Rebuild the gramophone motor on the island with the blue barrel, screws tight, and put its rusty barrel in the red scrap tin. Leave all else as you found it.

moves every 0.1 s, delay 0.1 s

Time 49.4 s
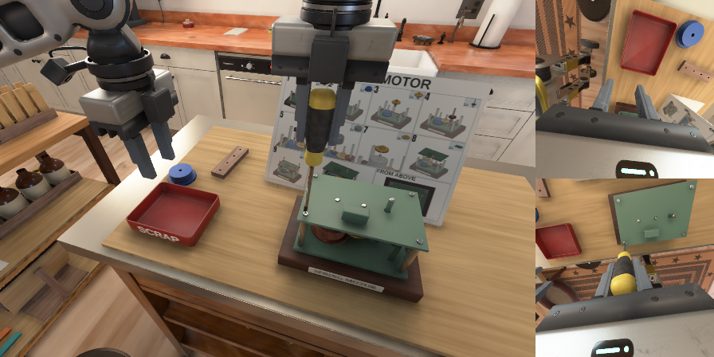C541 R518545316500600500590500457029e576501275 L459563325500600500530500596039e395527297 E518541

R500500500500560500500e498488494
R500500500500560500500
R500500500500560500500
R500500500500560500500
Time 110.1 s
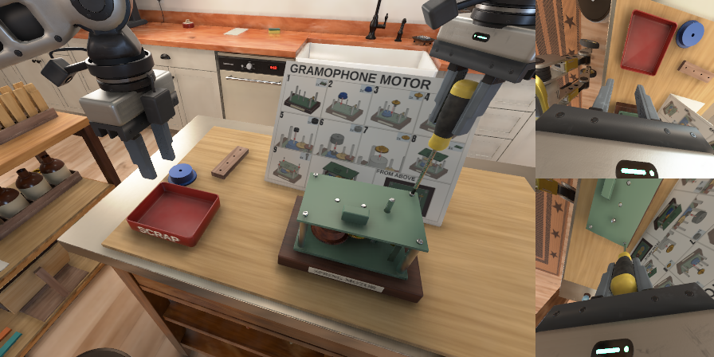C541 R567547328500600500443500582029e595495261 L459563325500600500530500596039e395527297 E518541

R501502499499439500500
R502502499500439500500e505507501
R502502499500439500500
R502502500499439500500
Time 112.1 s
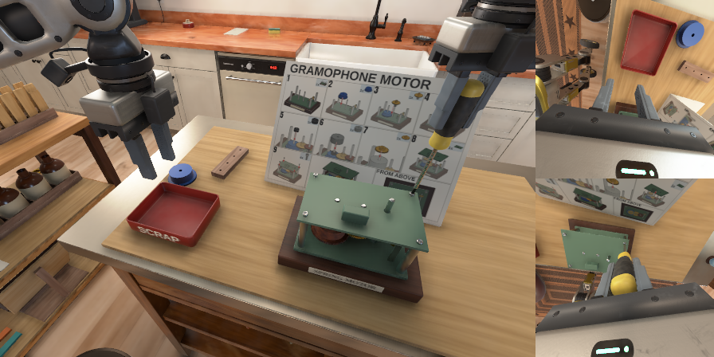C541 R568547329500600500599500511029e599509266 L459563325500600500530500596039e395527297 E518541

R501497500500547500500
R501499500500558500500
R501500499500560500500
R501499499500560500500
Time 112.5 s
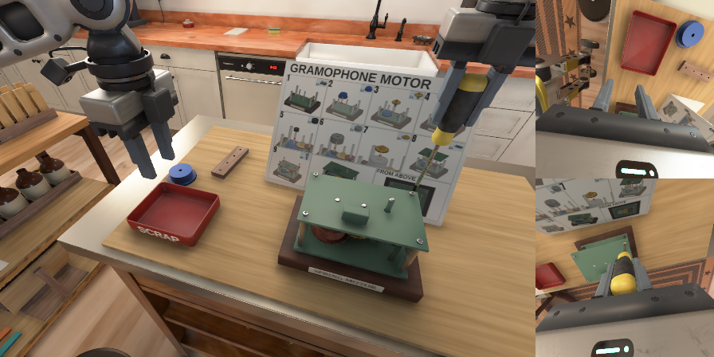C541 R568545329500600500578500438029e598507265 L459563325500600500530500596039e395527297 E518541

R501499499500560500500
R500500499500560500500e499491496
R500500499500560500500
R500499499501560500500
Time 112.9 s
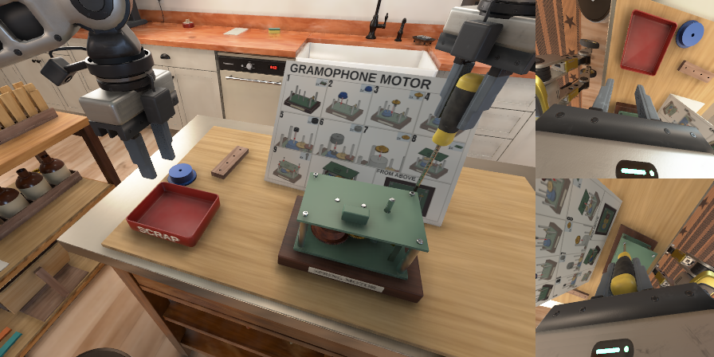C541 R568546328500600499511499401029e598504264 L459563325500600500530500596039e395527297 E518541

R499500499501560500500
R499500499500560500500
R499500499500560500500e496491497
R499500500500560500500
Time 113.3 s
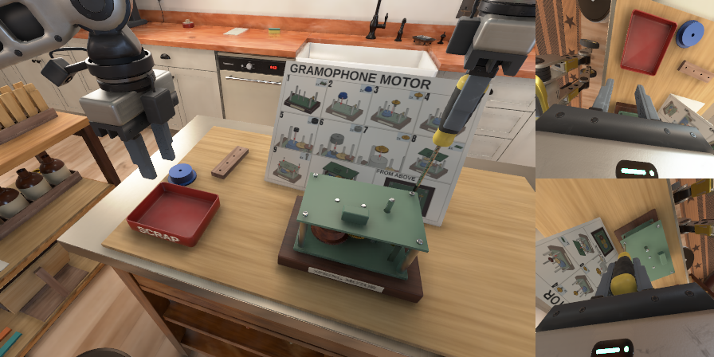C541 R568546328500600500430500429029e597501263 L459563325500600500530500596039e395527297 E518541

R499499499500560500500
R499499500500561500500
R499500500500560500500
R499500500500560500500e495489497
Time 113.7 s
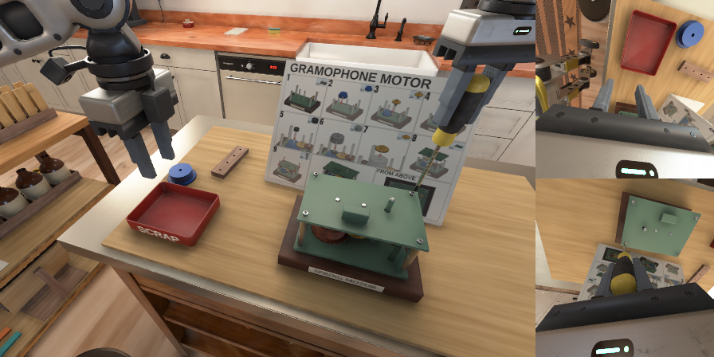C541 R568545328500600500401500511029e596497262 L459563325500600500530500596039e395527297 E518541

R499500501500560500500
R499500501500560500500
R500500501500560500500
R500500501500560500500
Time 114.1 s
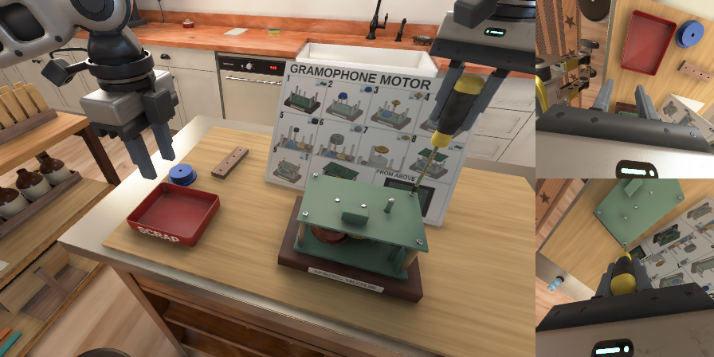C541 R567546328500600500446500584029e594494261 L459563325500600500530500596039e395527297 E518541

R500499501500556500500e491489497
R500499500500536500500
R500499500
hold
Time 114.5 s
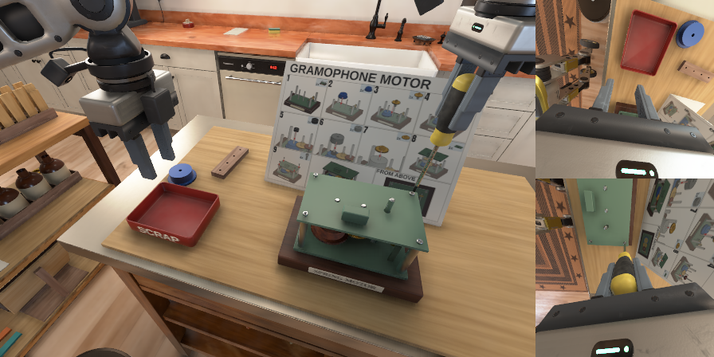C541 R567545328500600500508500600029e591491260 L459563325500600500530500596039e395527297 E518541

R500500500500500500500
R500500500
hold
R500504500
R500507500500496500500
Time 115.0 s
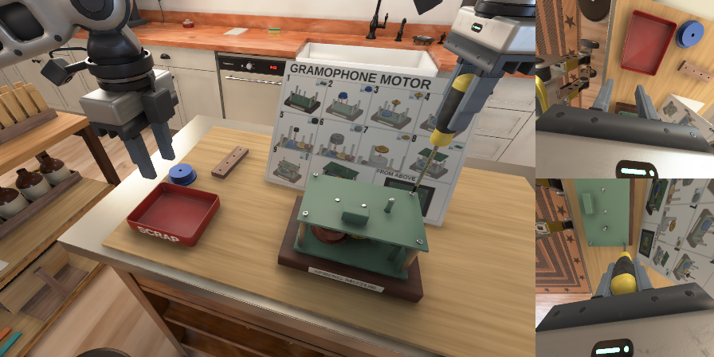C541 R567546328500600500508500600029e591491260 L459563325500600500530500596039e395527297 E518541

R500506500500475500500
R500502499500453500500
R500502499500442500500
R501502499499440500500
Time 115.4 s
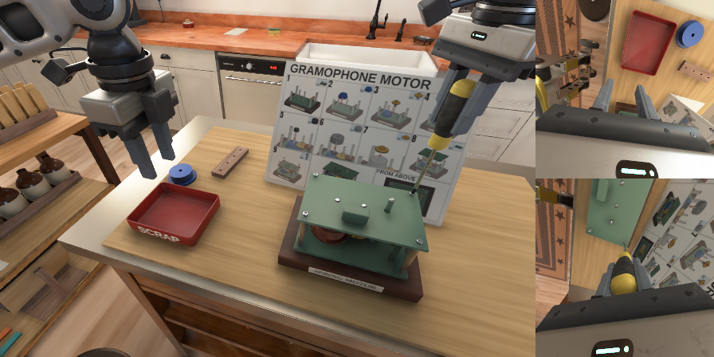C541 R567547328500600500453500588029e594494261 L459563325500600500530500595039e395527297 E518541

R501502499499439500500
R501502499500439500500
R502502499500439500500e506508501
R502502500499439500500
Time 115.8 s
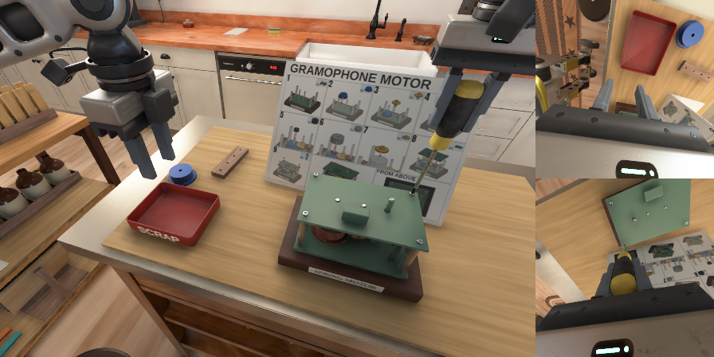C541 R567547328500600500400500507029e597498262 L459563325500600500530500596039e395527297 E518541

R502502500499439500500
R502502500499440500500
R502502500500440500500
R502502500500439500500e503506501
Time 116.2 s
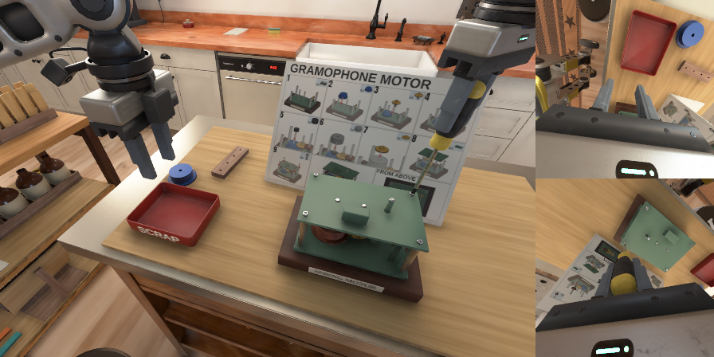C541 R568547328500600500432500427029e598502263 L459563325500600500530500596039e395527297 E518541

R501502500500439500500
R501502501499439499500
R501502501499439499500
R501502501499439500500
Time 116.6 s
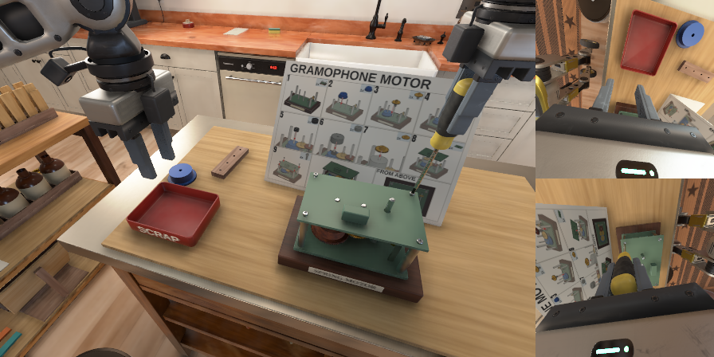C541 R568547328500600500503500400029e599505264 L459563325500600500530500596039e395527297 E518541

R501502501500439500500
R501502501500439500500e501505502
R500502501500440500500
R500502501500440499500
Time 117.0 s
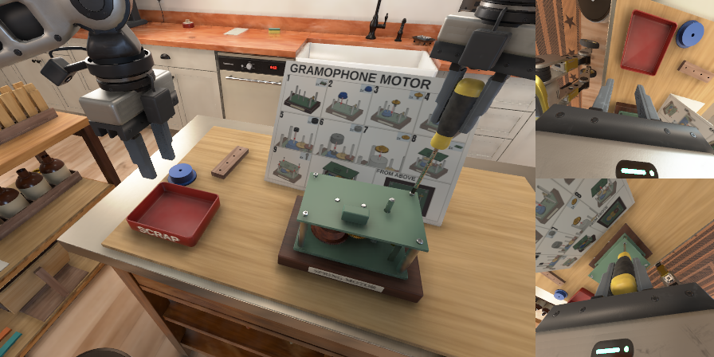C541 R568547329500600500580501440029e599507265 L459563325500600500530500596039e395527297 E518541

R499502501500439499500
R499502501500443500500
R500498500500464500500
R500494500500490500500
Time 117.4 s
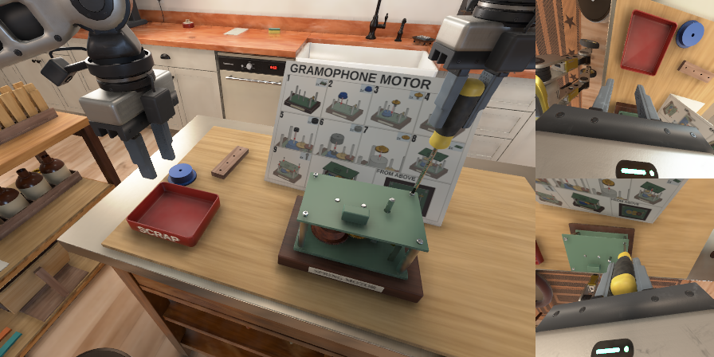C541 R568547329500600500599500510029e599509266 L459563325500600500530500596039e395527297 E518541

R500494500500520500500e497492499
R500497500500544500500
R501499500500554500500
R502500499500556500500
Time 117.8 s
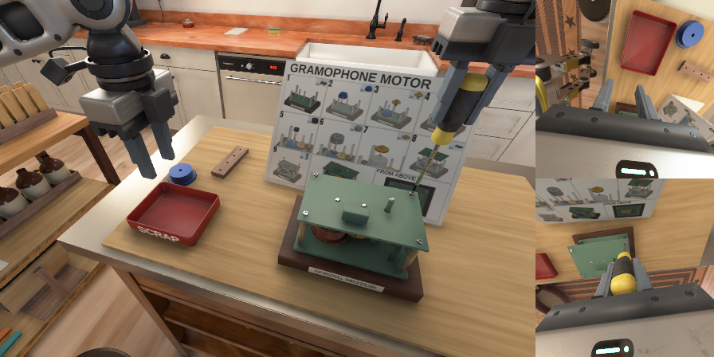C541 R568545329500600500592500460029e599507266 L459563325500600500530500596039e395527297 E518541

R501499499500556500500
R500499499500556500500
R500500499500556500500e499492497
R500500499500556500500
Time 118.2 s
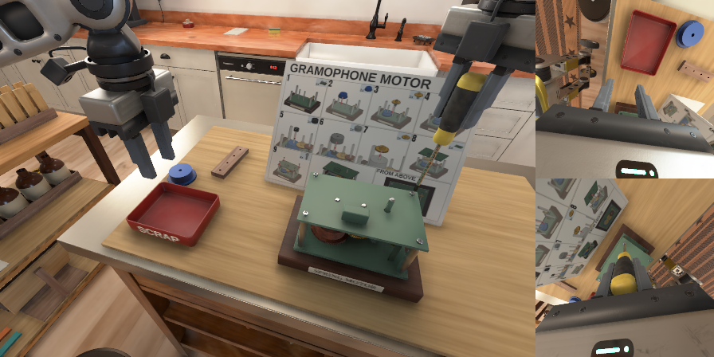C541 R568545328500600500522500402029e598505265 L459563325500600500530500596039e395527297 E518541

R500500499500556500500
R499500499501556500500
R499500499501557500500
R500499499500557500500e498491496
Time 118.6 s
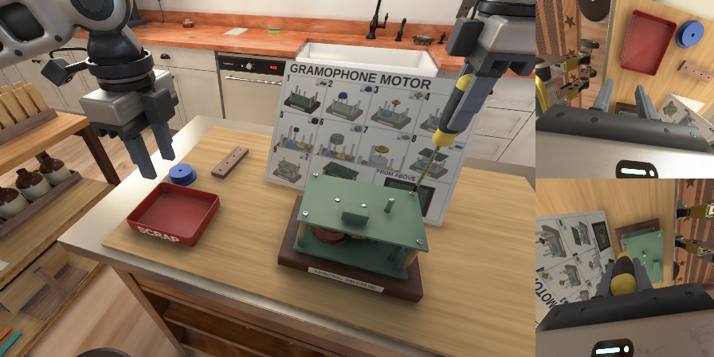C541 R568545328500600500442500419029e598502263 L459563325500600500530500596039e395527297 E518541

R500500500500556501500
R499500500500556500500
R499500500500556500500
R499500500500552500500
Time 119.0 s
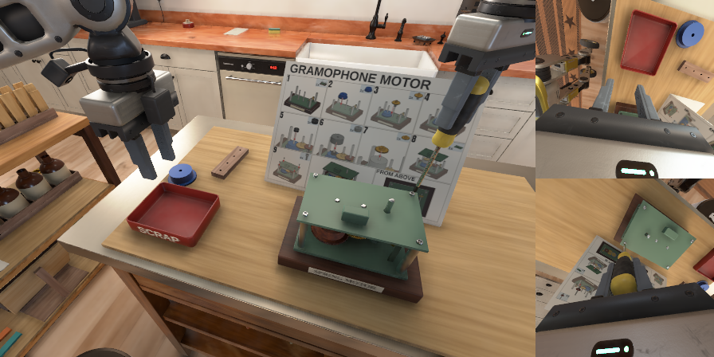C541 R568546328500600500401500488029e597499262 L459563325500600500530500596039e395527297 E518541

R499504500500533500500
R499507500500509500500
R501506500500479500500e501502500
R502502500500456500500
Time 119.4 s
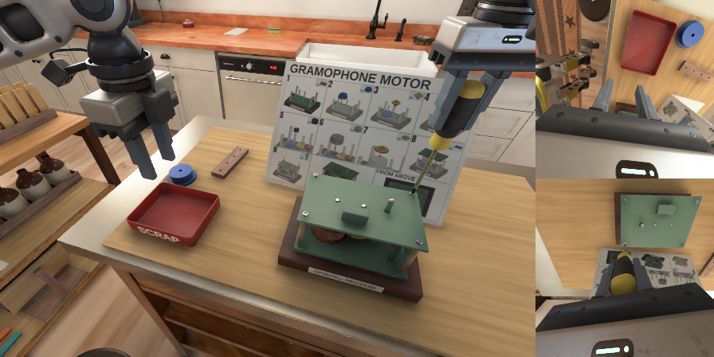C541 R568547328500600500401500485029e597499262 L459563325500600500530500596039e395527297 E518541

R502502500500445500500
R502502500500443500500
R501502501500443500500
R501502501500443499500
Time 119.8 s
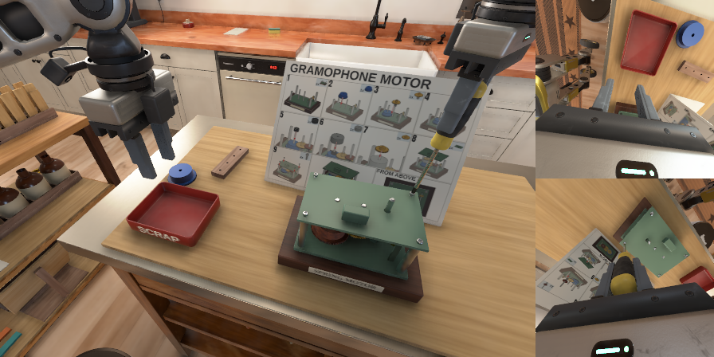C541 R568547328500600500444500417029e598502263 L459563325500600500530500596039e395527297 E518541

R501502501500442499500e501506503
R501502501500442500500
R501502501499443500500
R501502501499443500500
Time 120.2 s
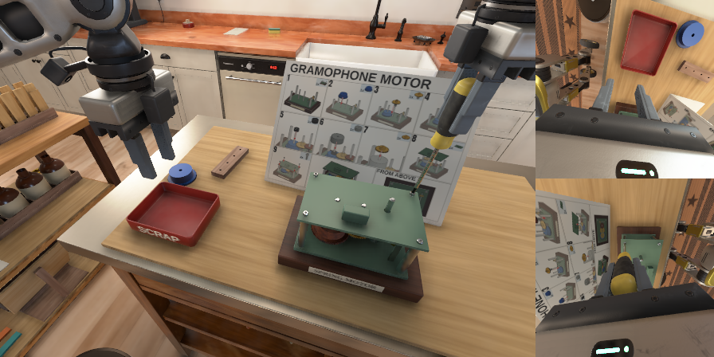C541 R568547328500600500524500403029e599505264 L459563325500600500530500596039e395527297 E518541

R500502501500443500500
R500502501500443500500e501504501
R500502501500442500500
R499502501500442500500
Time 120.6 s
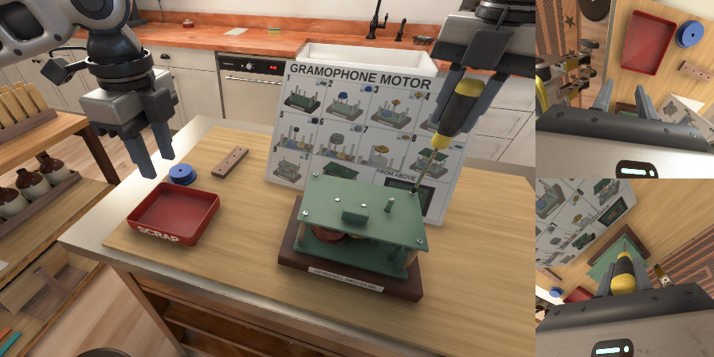C541 R568547329500600500583500444029e599507265 L459563325500600500530500596039e395527297 E518541

R499502501500443499500
R499502501500447499500
R500502500500466500500
R500502500500486500500
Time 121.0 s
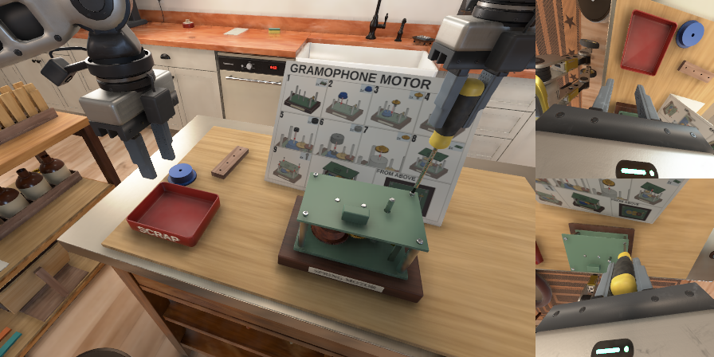C541 R568547329500600500600500510029e599509266 L459563325500600500530500596039e395527297 E518541

hold
hold
R500499500499502500500
R500495500499503500500
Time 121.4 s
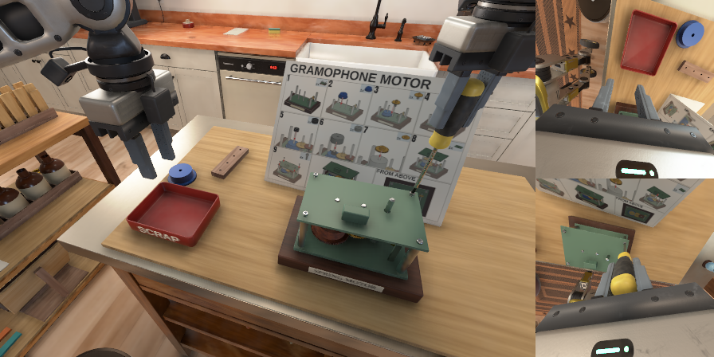C541 R568547329500600500599500511029e599509266 L459563325500600500530500596039e395527297 E518541

R500490500500502500500
R500488499500505500500
R499491496500525500500
R498496493500546500500e503491493
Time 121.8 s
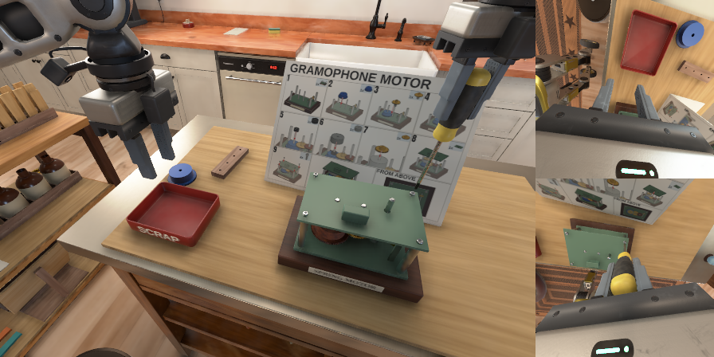C541 R567543328500600500600500494029e598507266 L459563325500600500530500596039e395527297 E518541

R497499491500556500500e505490490
R497499490500558500500
R496499490500558500500
R497499490500558500500
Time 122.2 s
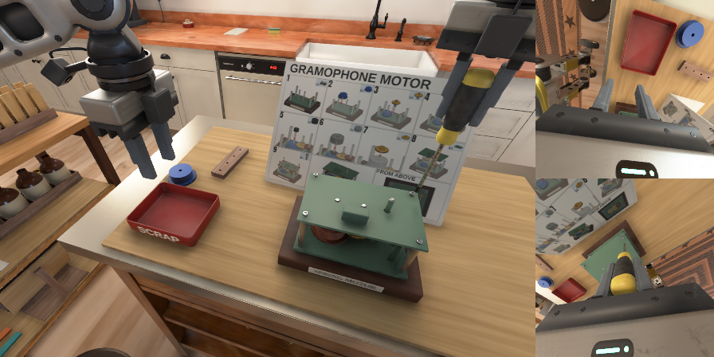C541 R566543324500600500562500422029e600504263 L459563325500600500530500596039e395527297 E518541

R497499490500559500500
R497499490500559500500e502489491
R496499490500558500500e501488490
R496498491500558500500e502490490
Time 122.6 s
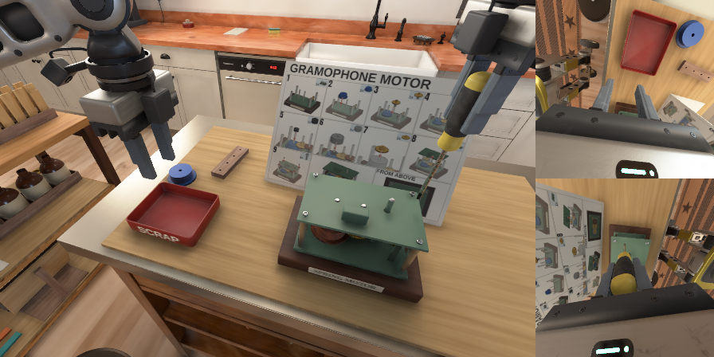C541 R565542320500600500480500402029e601499259 L459563325500600500530500596039e395527297 E518541

R497499491500559500500e501490491
R497499490500559500500e501488490
R497499490500558500500e500488490
R497499490500558500500e499488490
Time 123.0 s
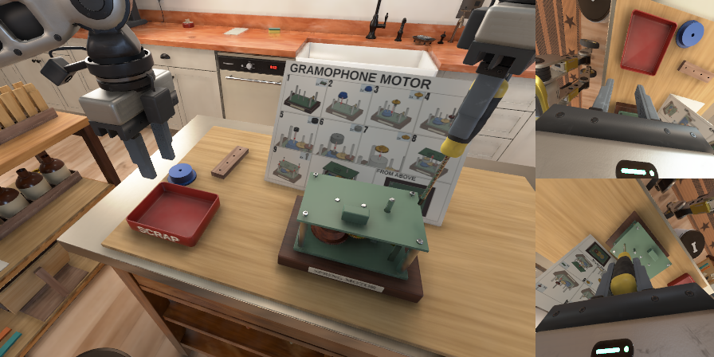C541 R563542315500600500408500462029e601495255 L459563325500600500530500596039e395527297 E518541

R497499490500558500500e498487490
R497498490500559500500
R496499490500559500500
R497499490500558500500
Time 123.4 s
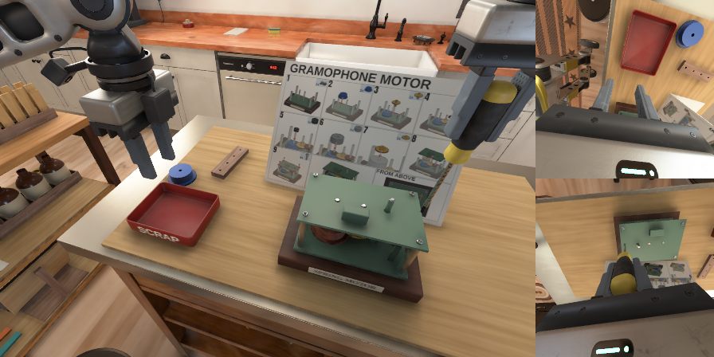C541 R562542311500600500407500536029e601490250 L459563325500600500530500596039e395527297 E518541

R497499491500558500500e493484488
R496499491500559500500
R496499490500559500500
R497499490500558500500
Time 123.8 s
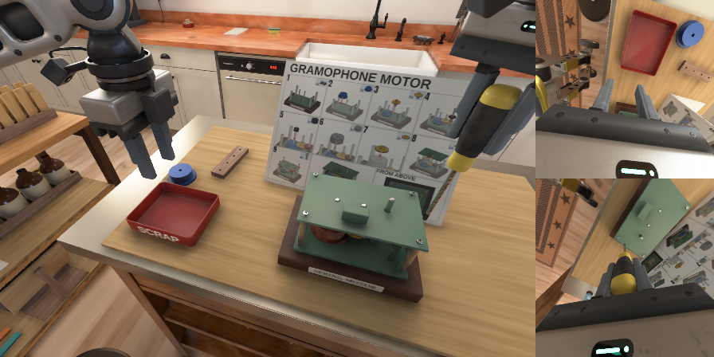C541 R560541307500600500478500598029e598483245 L459563325500600500530500596039e395527297 E518541

R497499490499558500500e488482487
R497499491499554500500
R498499495500534500500
R499499498500513500500
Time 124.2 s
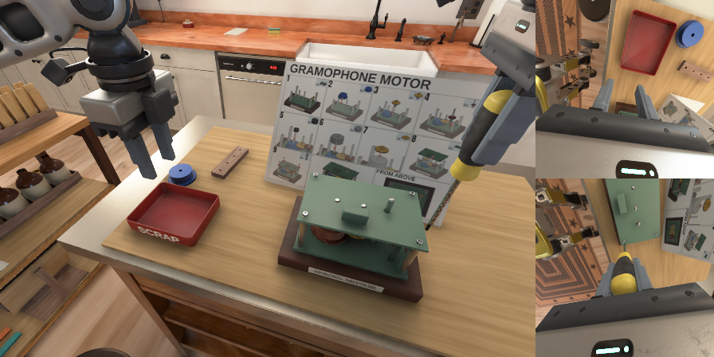C541 R559541304500600500539500592029e593477241 L459563325500600500530500596039e395527297 E518541

hold
hold
R501508499501503501500e507505501
R502516498501507501500e512510501
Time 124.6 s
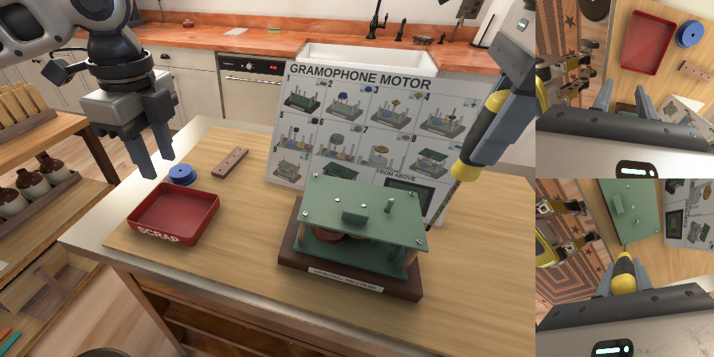C541 R559542303499600500542500591029e594477241 L459563325500600500530500596039e395527297 E518541

R502518499e510509502
R500514500500498500500
R499507500500477500500
R500503500500455500500
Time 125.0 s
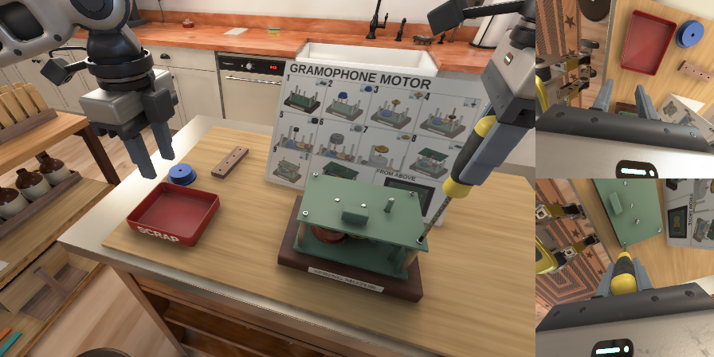C541 R560548303499600501533500594029e598481242 L459563325500600500530500596039e396527297 E518541

R501502500500445501500
R501502500499443501500
R500502500500442500500
R500502499500442500500e508513506
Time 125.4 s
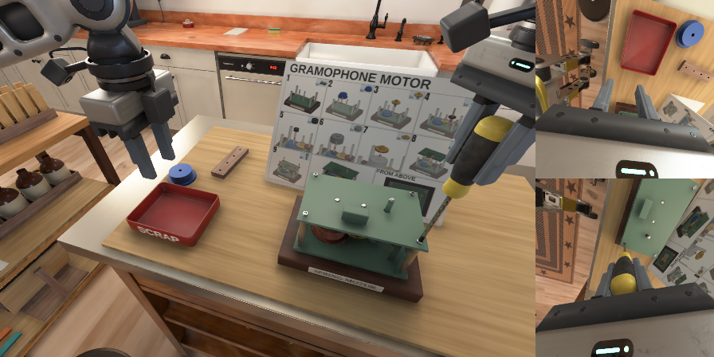C541 R560548303499600500444500583029e603488245 L459563325500600500530500596039e395527297 E518541

R501502499500442500500
R501502500499442500500
R501502500499442500500
R501502499499442500500e505511506
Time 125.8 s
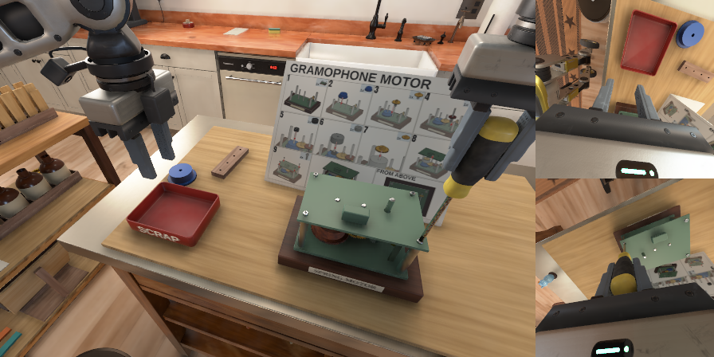C541 R560548303499600499403500523029e606493248 L459563325500600500530500596039e395527297 E518541

R501502499500442500500
R501502499500442500500e502506503
R501502500499443499500
R501502500499443499500
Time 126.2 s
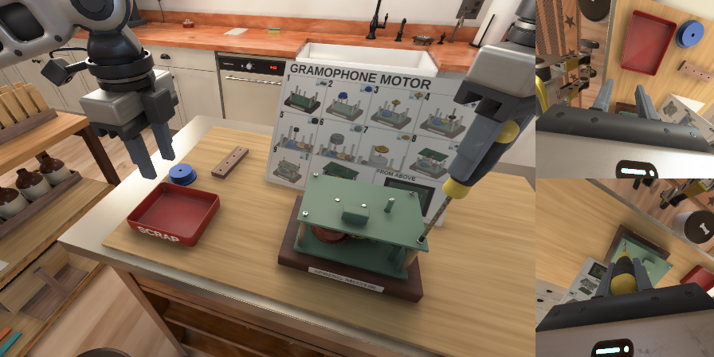C541 R560547303500600499418500443029e607496250 L459563325500600500530500596039e395527297 E518541

R501502500499442499500
R501502500499442500500e504510504
R501502500500442500500
R501502500500442499500
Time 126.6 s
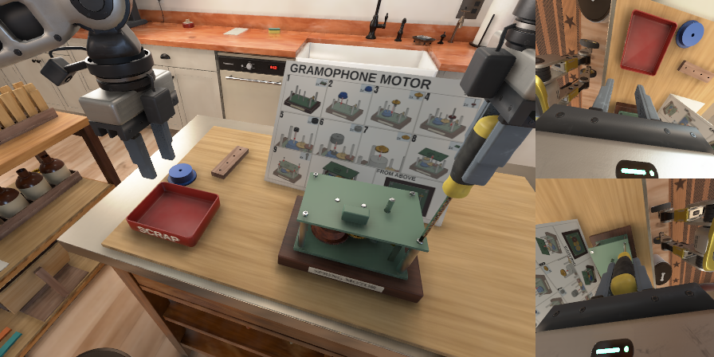C541 R560548303501600500500500400029e609501252 L459563325500600500530500596039e395527297 E518541

R501502500500442499500e503510503
R501502501500442499500
R501502501500442500500
R501502501500442500500e503509503
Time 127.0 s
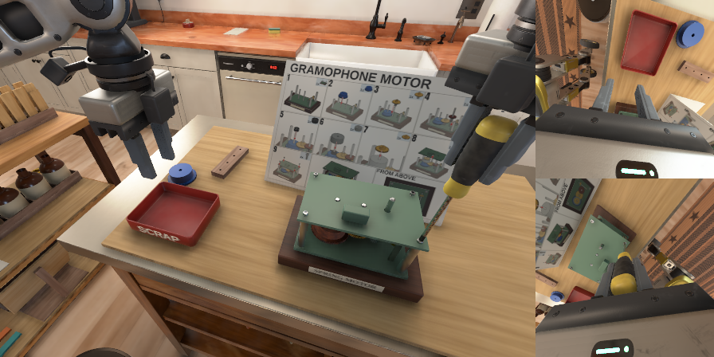C541 R560547303501600501575500434029e610505253 L459563325500600500530500596039e395527297 E518541

R501502501500442500500
R500502500500443499500
R500502500500443499500
R500502500500446500500e502508502
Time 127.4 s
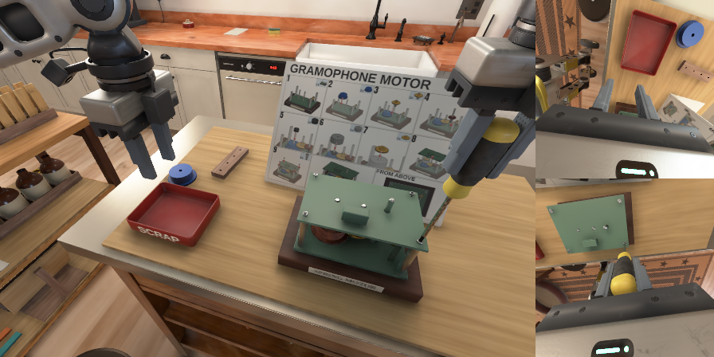C541 R560548303500600502599499511029e611510255 L459563325500600500530500596039e395527297 E518541

R501498501500465500500
R501494500500491500500
R500494500500522500500
R499497500500547500500
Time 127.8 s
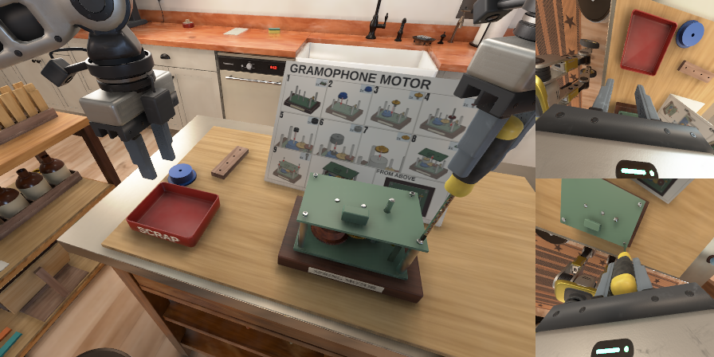C541 R560546303500600501600500507029e611509255 L459563325500600500530500596039e395527297 E518541

R500499500500558500500e497489497
R501499500500559500500
R500500500500560500500
R500500500500560500500e497488496
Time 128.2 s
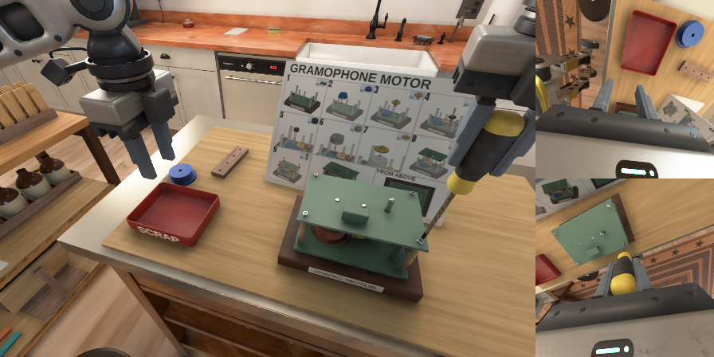C541 R560546303501600501576499435029e610505253 L459563325500600500530500596039e395527297 E518541

R500500500500560500500
R500500500501560500500
R500500499500560500500e497489495
R500499499500560500500
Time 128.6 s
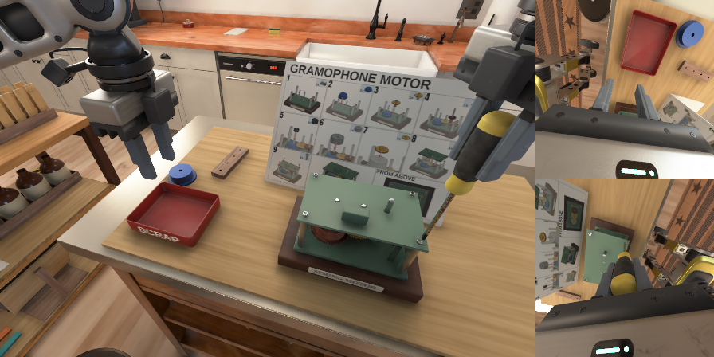C541 R560546303502600499487499401029e608500251 L459563325500600500530500596039e395527297 E518541

R500499500500560500500
R500500500501560500500e496488494
R500500500501560500500
R499500500500560500500
